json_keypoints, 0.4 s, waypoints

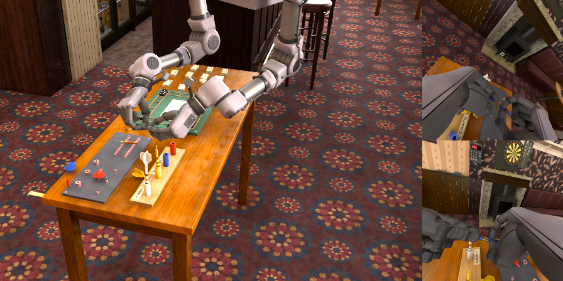R 430 -20 189, 15 46 -88, 98 2 18, 0, tips 15 37 108, 21 54 110, 5 45 64, -12 43 57, -28 40 51. L 412 19 210, 43 -84 -33, -66 -54 52, 0, tips 16 -40 124, 21 -53 125, 5 -55 126, -12 -43 55, -28 -41 51. Base. Camera 1218 1005 940, -63 -58 -52, -69 73 2
{"right": {"points": [411.6, -74.7, 294.0, 419.8, -19.9, 187.1, 439.5, -19.4, 190.7], "thumb": [15.3, 37.5, 108.5], "index": [21.5, 54.0, 109.9], "middle": [5.0, 44.7, 63.7], "ring": [-11.7, 42.8, 56.6], "little": [-27.7, 40.0, 50.8]}, "left": {"points": [360.3, 119.6, 250.0, 405.2, 13.3, 215.6, 418.4, 24.1, 205.2], "thumb": [15.8, -40.1, 124.1], "index": [21.0, -53.2, 124.9], "middle": [5.0, -54.5, 125.9], "ring": [-11.8, -43.3, 55.4], "little": [-27.8, -40.6, 50.6]}, "base": [0.0, 0.0, 0.000]}

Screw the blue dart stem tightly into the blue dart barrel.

{"right": {"points": [411.9, -75.1, 294.1, 420.1, -20.4, 187.2, 439.8, -19.9, 190.8], "thumb": [19.1, 51.4, 100.6], "index": [20.5, 40.0, 100.0], "middle": [5.0, 44.7, 64.5], "ring": [-11.6, 42.8, 56.6], "little": [-27.5, 40.0, 51.4]}, "left": {"points": [358.2, 125.2, 251.7, 402.2, 18.2, 218.1, 417.2, 30.5, 206.2], "thumb": [16.0, -37.3, 124.3], "index": [21.1, -56.3, 125.0], "middle": [5.0, -57.6, 125.7], "ring": [-11.6, -42.9, 55.8], "little": [-27.6, -40.7, 50.5]}, "base": [-0.1, -0.2, 0.000]}
